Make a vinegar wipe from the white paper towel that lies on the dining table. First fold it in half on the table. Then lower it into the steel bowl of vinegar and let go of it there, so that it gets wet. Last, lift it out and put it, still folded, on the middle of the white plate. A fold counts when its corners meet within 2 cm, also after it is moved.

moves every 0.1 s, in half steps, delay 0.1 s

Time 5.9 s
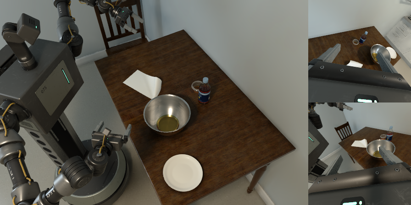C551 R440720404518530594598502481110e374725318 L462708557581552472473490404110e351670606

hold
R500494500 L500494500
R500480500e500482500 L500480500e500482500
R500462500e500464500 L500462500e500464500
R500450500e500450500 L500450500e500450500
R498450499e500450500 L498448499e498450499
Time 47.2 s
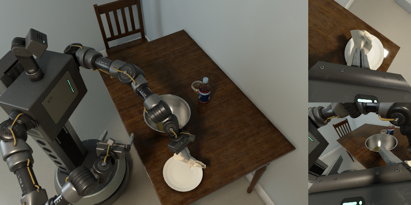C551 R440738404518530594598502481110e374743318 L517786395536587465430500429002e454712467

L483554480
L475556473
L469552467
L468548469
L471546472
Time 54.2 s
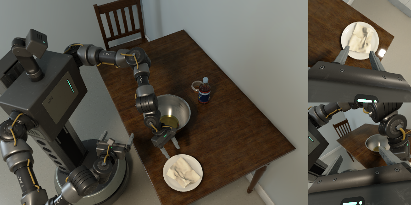C551 R440738404518530594598502481110e374743318 L498783401539584462430500429060e463706485

hold
hold
L500500500
hold
hold
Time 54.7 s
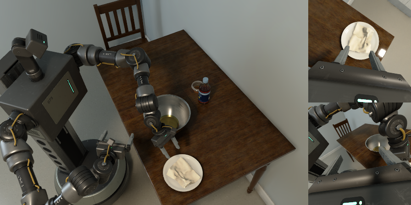C551 R440738404518530594598502481110e374743318 L499783401539584462430500429060e463706485

hold
hold
hold
hold
hold
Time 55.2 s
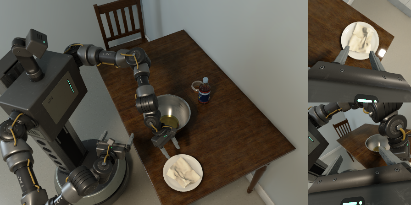C551 R440738404518530594598502481110e374743318 L499783401539584462430500429060e463706485

done
